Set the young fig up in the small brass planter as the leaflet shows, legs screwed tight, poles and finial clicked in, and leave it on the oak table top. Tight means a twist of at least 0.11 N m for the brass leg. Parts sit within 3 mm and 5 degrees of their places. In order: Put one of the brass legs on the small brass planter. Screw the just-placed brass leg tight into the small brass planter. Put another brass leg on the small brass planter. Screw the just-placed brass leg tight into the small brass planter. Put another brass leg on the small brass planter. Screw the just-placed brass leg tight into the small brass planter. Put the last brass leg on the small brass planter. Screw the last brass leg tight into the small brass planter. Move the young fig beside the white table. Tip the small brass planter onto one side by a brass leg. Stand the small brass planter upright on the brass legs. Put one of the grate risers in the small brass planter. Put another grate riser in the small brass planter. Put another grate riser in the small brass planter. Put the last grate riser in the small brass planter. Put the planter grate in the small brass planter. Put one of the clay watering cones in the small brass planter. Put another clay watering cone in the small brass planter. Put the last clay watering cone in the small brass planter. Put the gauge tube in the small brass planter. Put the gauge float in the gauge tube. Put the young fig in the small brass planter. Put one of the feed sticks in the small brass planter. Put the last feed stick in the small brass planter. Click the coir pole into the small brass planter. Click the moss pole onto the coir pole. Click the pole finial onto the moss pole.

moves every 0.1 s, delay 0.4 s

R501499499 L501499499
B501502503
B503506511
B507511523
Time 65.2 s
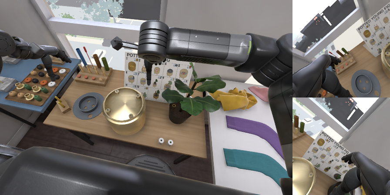C556 R502586343500600500519500598096t515488623i521606624m504606625r487607622l472604602e576542305 L403590352500600500480500402096t515512623i521394624m504394625r487393622l472396602e371580266 E511556

B510517535
B512523545
B515527554
B517531563
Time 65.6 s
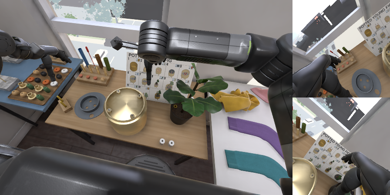C556 R501586343500600500519500598096t515488623i521606624m504606625r487607622l472604602e575542306 L402590352500600500480500402096t515512623i521394624m504394625r487393622l472396602e370580267 E511556

B518535569
B519538573
B520539576
B520539578
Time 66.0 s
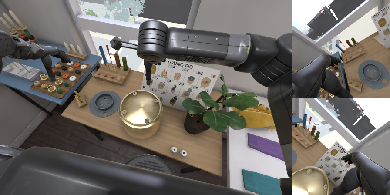C556 R501586343500600500519500598096t515488623i521606624m504606625r487607622l472604602e575542305 L402590352500600500480500402096t515512623i521394624m504394625r487393622l472396602e371580266 E511556

B520539578
B519539576
B518537571
B517533566
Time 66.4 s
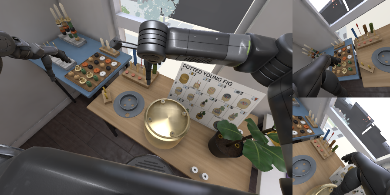C556 R502586343500600500519500598096t515488623i521606624m504606625r487607622l472604602e575542304 L403591352500600500480500402096t515512623i521394624m504394625r487393622l472396602e371580265 E511556

B516529559
B514525550
B511520540
B508514529
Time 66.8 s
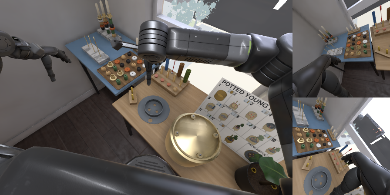C557 R502586343500600500519500598096t515488623i521606624m504606625r487607622l472604602e576542304 L403591352500600500480500402096t515512623i521394624m504394625r487393622l472396602e372580265 E511556

B505509518
hold
hold
hold
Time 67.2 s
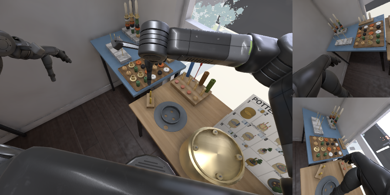C557 R503586343500600500519500598096t515488623i521606624m504606625r487607622l472604602e577542304 L403591351500600500480500402096t515512623i521394624m504394625r487393622l472396602e372580265 E511556

hold
hold
hold
R501502499e498513501 L500502499
